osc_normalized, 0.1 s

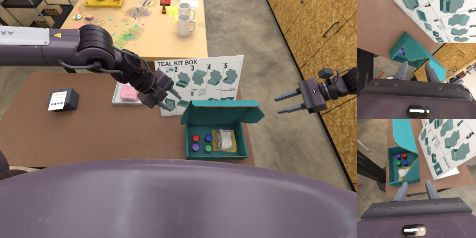R 440 -378 258, 4 67 -75, 100 -6 0, 47. L 409 36 294, 5 -56 -83, 64 -62 46, 46. Base. Camera 118 1 739, 45 2 -89, 5 -100 0

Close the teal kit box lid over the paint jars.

[0.020, 0.008, -0.002, 0.002, 0.000, 0.043, 0.15, 0.022, 0.006, -0.024, -0.016, 0.087, 0.073, 0.16, 0.000, 0.000, 0.000]
